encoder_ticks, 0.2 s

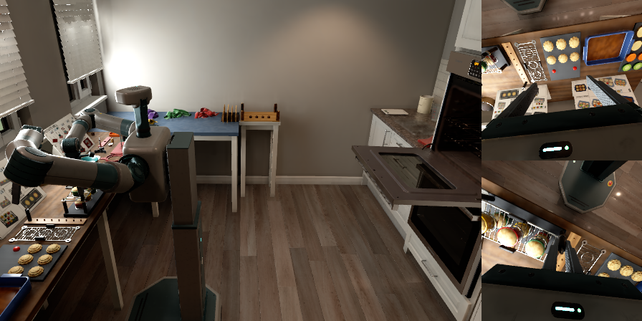R joints 97 29 -95 129 93 -85 83, 438 -80 156, 0 0 -100, -29 96 0, 17. L joints 146 55 -120 132 -74 77 -110, 479 272 356, 33 -1 -94, 1 100 -1, 126. Torso joints 747. Base. Camera -367 1487 1057, -1 -91 -42, -100 1 1
3151,2375,962,3515,3110,1086,2988,17,3710,2672,678,3554,1205,2922,796,126,747,0,0,2048

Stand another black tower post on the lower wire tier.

3146,2375,958,3516,3102,1088,2989,0,3710,2671,678,3554,1205,2923,796,126,747,0,0,2048
